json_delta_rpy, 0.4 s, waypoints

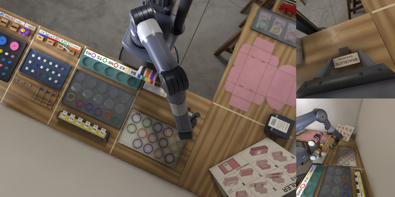R 350 430 18, -51 0 -86, 1 100 0, 79. Base. Camera 441 212 1108, -6 -4 -100, -43 91 -1

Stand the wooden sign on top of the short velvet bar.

{"arm": {"position": {"x": 0.0, "y": 0.0, "z": 15.0}, "rotation": {"roll": -0.1, "pitch": -0.8, "yaw": 0.5}, "grip": 0.63}, "base": {"forward": 0.1, "left": -0.1, "turn_left": 0.0}}
